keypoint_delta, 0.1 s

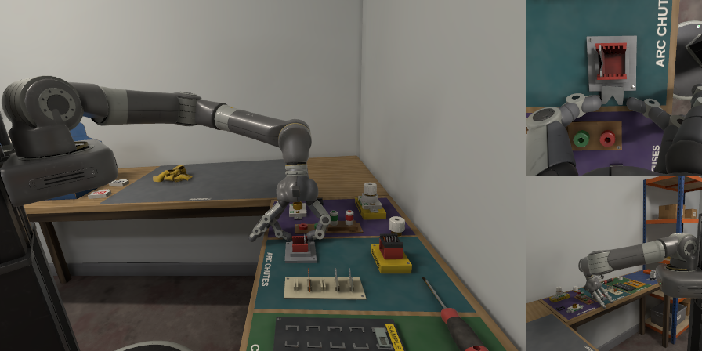R 64 408 687, -4 95 -30, -98 2 17, 40, tips 0 -33 158, 30 124 157, 0 30 160, -30 122 159. Base. Camera 414, -3 30 95, 100 8 0

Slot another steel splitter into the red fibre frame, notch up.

R500500500494499502507499499t500505500i500500500m500495500r500503497 B500500500
